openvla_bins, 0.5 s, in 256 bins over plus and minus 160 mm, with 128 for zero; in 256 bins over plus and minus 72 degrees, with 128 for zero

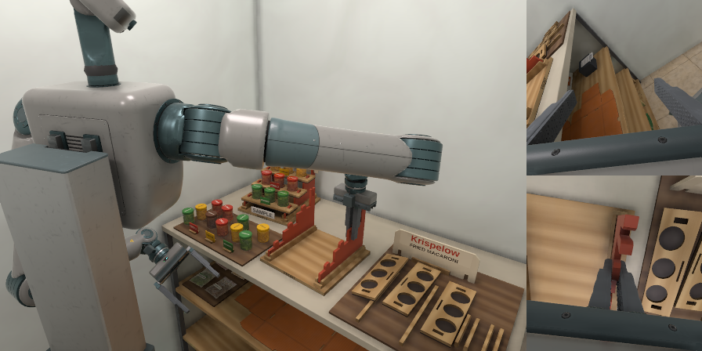R 295 197 1173, 3 92 38, 73 24 -64, 9. L -197 367 1115, 78 57 -27, -63 70 -34, 128. Base. Camera 1629, -2 -92 -38

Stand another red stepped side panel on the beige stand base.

128 137 132 128 128 128 0 128 128 128 128 128 128 255 128 128 128
